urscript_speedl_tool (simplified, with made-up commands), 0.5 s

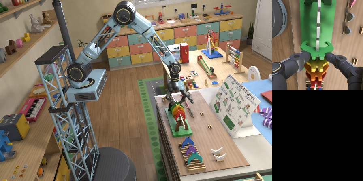R 183 883 1360, 3 100 1, 100 -3 6, 33, tips 0 -29 176, 30 109 170, 0 27 178, -30 105 172. Camera 1071, -6 48 87, 99 12 0

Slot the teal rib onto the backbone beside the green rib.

speedl(in_tool([-0.120, 0.003, -0.030, 0.01, -0.01, 0.00]), a=5)
rq_move(187)
set_thumb([0.000, -0.006, 0.000])
set_index([0.000, 0.019, -0.017])
set_middle([0.000, 0.007, 0.000])
set_ring([0.000, 0.027, -0.019])
